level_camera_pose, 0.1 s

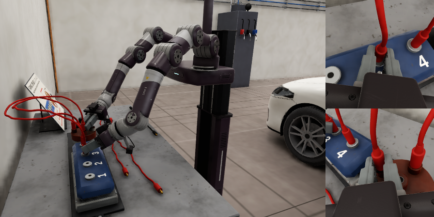R -340 386 979, -30 40 -87, -94 0 33, 16. L -271 395 788, -84 53 10, 14 2 99, 17. Base. Camera 510, 0 29 96, 100 -2 0
R415597495470540413406500533016 L432599447416553510514502599017 B500500500

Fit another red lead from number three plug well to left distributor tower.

R414597494469540414406500534031 L432599447416553510513502599000
